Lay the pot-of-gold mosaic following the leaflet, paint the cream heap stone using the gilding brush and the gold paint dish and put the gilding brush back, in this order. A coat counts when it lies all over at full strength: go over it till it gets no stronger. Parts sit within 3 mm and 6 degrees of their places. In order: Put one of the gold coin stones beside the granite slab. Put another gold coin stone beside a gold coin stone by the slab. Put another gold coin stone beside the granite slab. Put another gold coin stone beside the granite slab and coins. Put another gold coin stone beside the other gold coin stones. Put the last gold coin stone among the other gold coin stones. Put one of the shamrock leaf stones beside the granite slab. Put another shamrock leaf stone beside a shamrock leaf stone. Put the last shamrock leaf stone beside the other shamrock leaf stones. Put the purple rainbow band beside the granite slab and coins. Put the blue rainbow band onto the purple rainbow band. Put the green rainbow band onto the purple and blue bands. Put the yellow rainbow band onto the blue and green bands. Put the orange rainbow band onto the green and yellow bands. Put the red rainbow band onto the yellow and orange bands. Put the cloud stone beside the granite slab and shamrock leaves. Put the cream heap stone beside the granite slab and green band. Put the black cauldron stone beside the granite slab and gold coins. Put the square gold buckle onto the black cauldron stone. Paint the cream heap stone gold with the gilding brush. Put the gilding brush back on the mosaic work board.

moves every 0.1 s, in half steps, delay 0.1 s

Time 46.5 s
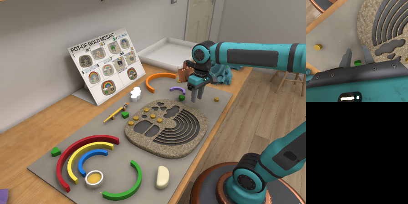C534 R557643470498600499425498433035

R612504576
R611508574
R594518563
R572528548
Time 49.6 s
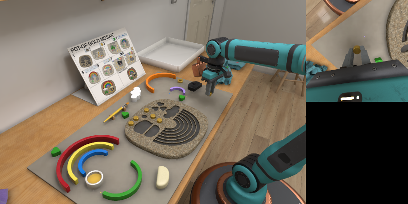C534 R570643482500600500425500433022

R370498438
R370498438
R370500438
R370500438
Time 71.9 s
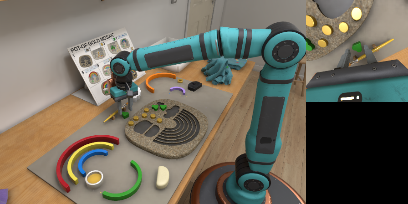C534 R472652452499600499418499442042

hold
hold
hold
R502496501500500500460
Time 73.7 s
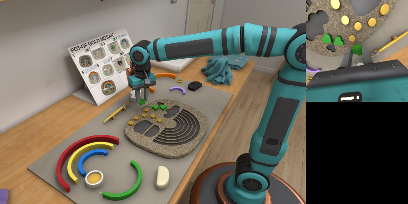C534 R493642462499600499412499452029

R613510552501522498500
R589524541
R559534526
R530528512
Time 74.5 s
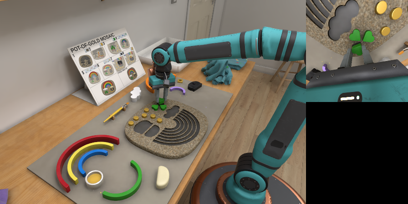C534 R513648472499600500407499462029

R501500498
R503504499
R503510499
R503514499
R501514498
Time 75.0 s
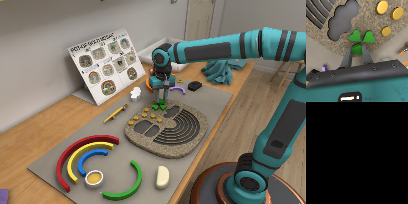C534 R513649472499600500407499462029

R501514498
hold
R502504501
hold
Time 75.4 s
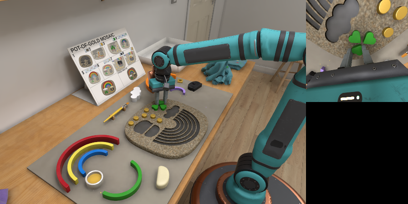C534 R513651472499600500407499462029

hold
hold
R503498499500500500510
R503498499500500500507
hold
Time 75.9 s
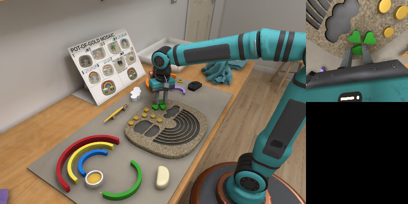C534 R513651472499600500407499462037

hold
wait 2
R501474498
R505452504500498500500
R525444538500486500500
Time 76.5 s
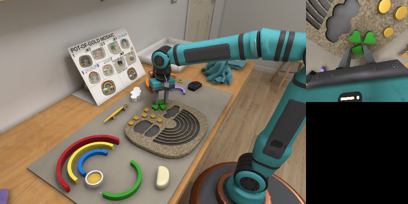C534 R513650472499600500407499462036

R553456578500472500500
R569474608500452500500
R575484615500438500486
R577494616501432498500
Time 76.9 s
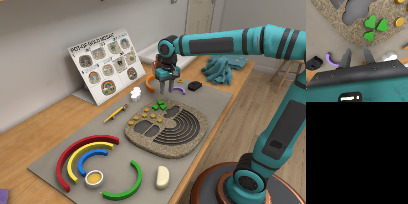C534 R521643485499600499416499446036

R578498615501430498500
R573506610503434500500
R566514602503440500500
R553526581502460499500
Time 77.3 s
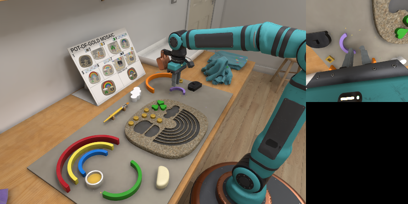C534 R534643504499600499444498417022

R540532557
R523526531502494499500
hold
R504502503
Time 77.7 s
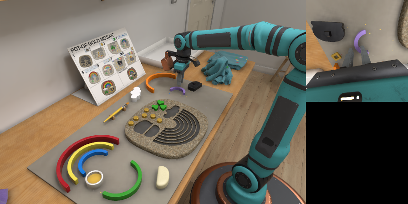C534 R540648514499600499455499411022

R502498499
hold
R502500499
R499512498
R499528498
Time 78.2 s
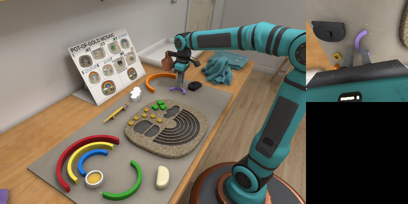C534 R540648514500600500455499410022

R499538498
R502538499
R502524499
R502512499
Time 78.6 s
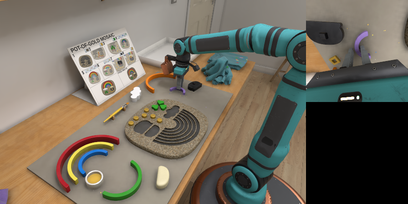C534 R540654514500600499455499410022

hold
R501498497
R501498497500500500478
hold
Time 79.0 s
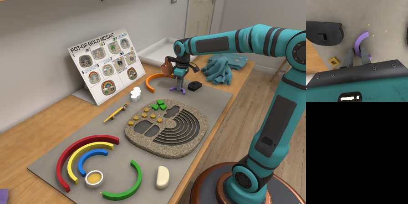C534 R540655514500600500455499410021

R502498499
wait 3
R500474500
R500450491
R496436455500506500500
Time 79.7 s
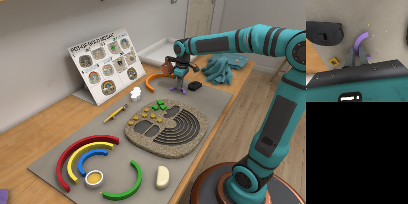C534 R540655514500600499455499410014

R490442418500518500500
R488462401500540500500
R488476406498562501500
R489490403498578501500
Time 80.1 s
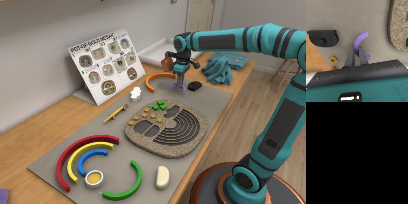C534 R539645504500600500447500415014

R486494390498582501500
R485496371500582500500
R485496364500580500500
R483498361499580502500
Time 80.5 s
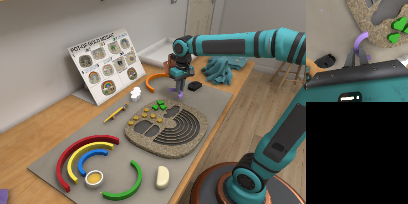C534 R536644486500600500414500448014

R483498361497580501500
R483500361497580501500
R484498365498580502500
R485500377498582502500
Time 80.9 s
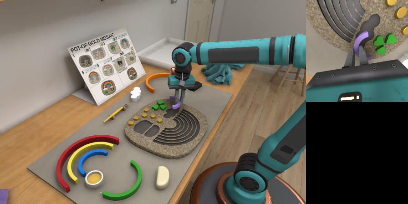C534 R533644462500600501400500494014

R487500393498582500500
R488502405498572500500
R490506411498558501500
R491512421498536501500
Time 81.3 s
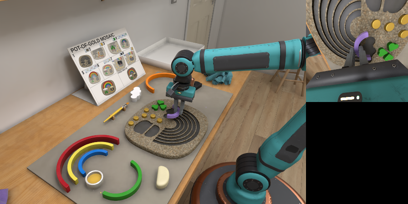C534 R531644443500600501409499541014

R493518433
R495516458
hold
hold
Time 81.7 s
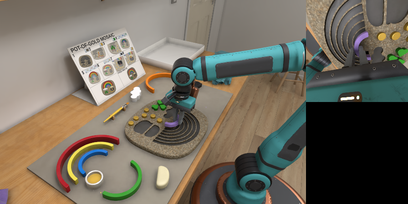C534 R529647431500600501417499555014

R501498497
hold
hold
R501502497501502502500
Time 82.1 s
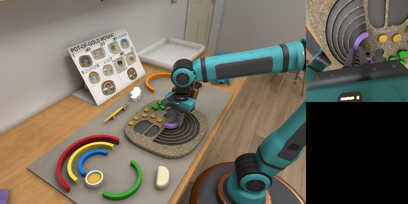C534 R529648430499600500416499555014

R501506497
R501510497502502503500
R502514499501502502500
R502516499
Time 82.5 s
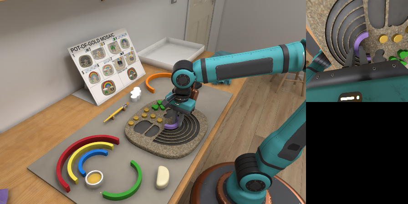C534 R529649430499600501417498556014

R500516500
hold
hold
hold
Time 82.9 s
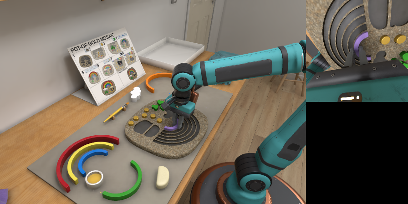C534 R529652430498600501417498556014

R502500499501500502510
R502500499501500502506
hold
R502498499500500500500
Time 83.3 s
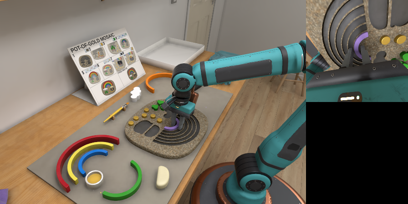C534 R529652430498600501417498556023

hold
hold
hold
hold
R502476499
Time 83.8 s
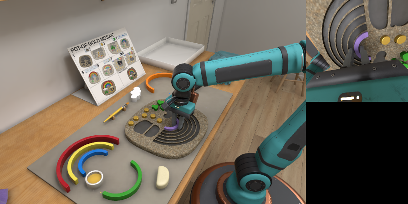C534 R529652430498600501417498556020

R495458496
R459448479
R417458459
R385474445
